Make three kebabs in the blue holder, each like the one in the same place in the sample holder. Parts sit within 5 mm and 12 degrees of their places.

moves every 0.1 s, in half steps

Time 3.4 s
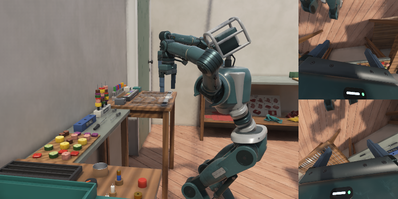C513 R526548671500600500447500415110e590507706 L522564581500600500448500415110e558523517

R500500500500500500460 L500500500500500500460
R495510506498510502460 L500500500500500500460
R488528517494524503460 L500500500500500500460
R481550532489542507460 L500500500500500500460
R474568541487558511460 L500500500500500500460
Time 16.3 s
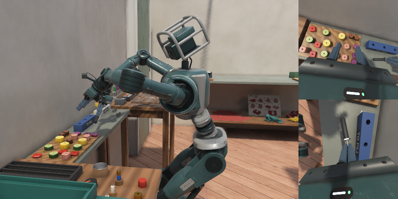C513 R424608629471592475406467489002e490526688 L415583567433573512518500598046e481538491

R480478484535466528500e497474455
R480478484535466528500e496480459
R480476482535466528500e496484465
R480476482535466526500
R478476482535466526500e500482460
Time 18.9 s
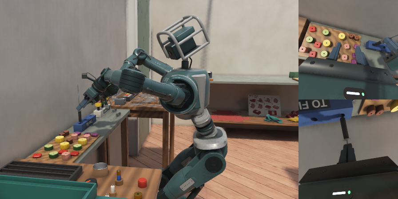C513 R401591612413550499502500400002e485525666 L415583567433573512518500598046e481538491

R498506500
R496510502500500502500
R496512502
R498512500
R500510498
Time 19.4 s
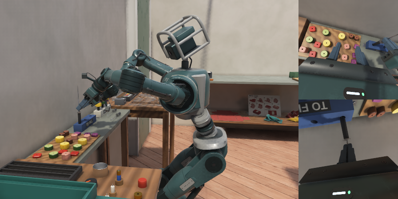C513 R400593612413549498502500400002e484527666 L415583567433573512518500598046e481538491

R500510500
R500512500
R500512500
R500512500
R500512500
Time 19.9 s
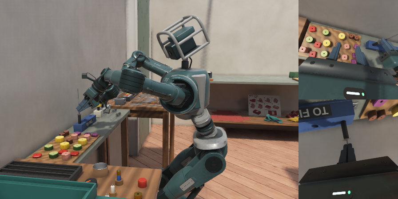C513 R400596612413549498502500400002e483529665 L415583567433573512518500598046e481538491

R500512500
R500512500
R500512500
R500512500
R500512500
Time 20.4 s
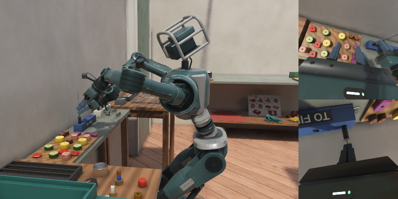C513 R400599612413549498502500400002e482531665 L415583567433573512518500598046e481538491

R500510500
R502510500
R502512500
R500514500
R500510500
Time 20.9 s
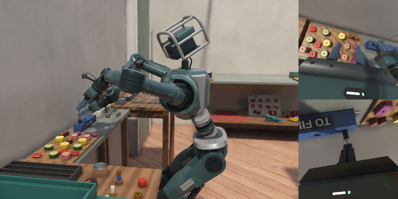C513 R400602612413549499502500400002e481533665 L415583567433573512518500598046e481538491

hold
hold
R500504500500500498513
hold
hold
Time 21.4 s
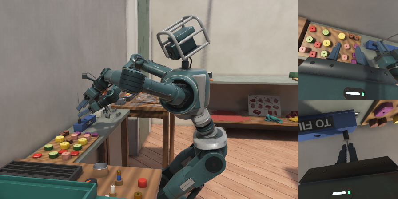C513 R400603612413549499502500400013e481533665 L415583567433573512518500598046e481538491

hold
R512498499
R532494501
R554490506
R567490513498502500500
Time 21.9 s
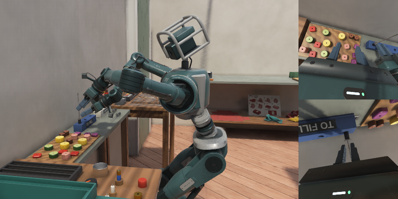C513 R406602613413549499502500400015e482530667 L415583567433573512518500598046e481538491

R563494529494514497500e514474516
R549500547488534495500
R538506562485548492500
R535512572481552490500
R534514576481554488500
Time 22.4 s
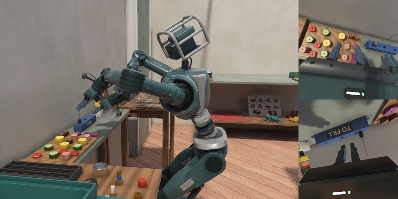C513 R419602625418554518472490404015e484527671 L415583567433573512518500598046e481538491

R534514576481554490500
R534514574483552490500
R534512574483552490500
R534512574481552490500
R537512572481552490500e510504535
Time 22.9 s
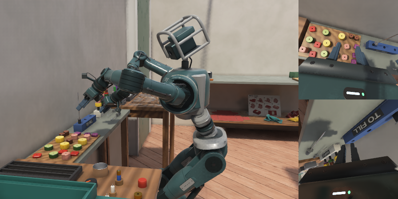C513 R429606645438566543431480431015e486529680 L415583567433573512518500598046e481538491

R537514572483552490500
R537512570483552490500
R537512570481552490500
R537512570481552490500
R537512568481552490500
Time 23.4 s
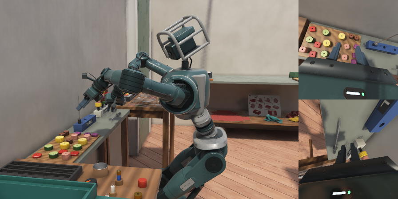C513 R439609663467579552406478474015e490531692 L415583567433573512518500598046e481538491

R537512566483552490500
R536510560483548490500
R529508549487540493500
R520506536490530495500
R514506524494520495500
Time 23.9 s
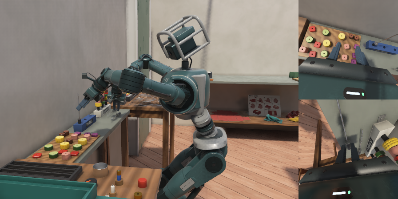C513 R447612677493587549402484514015e495535703 L415583567433573512518500598046e481538491

R508504515496512498500
hold
hold
hold
hold
hold
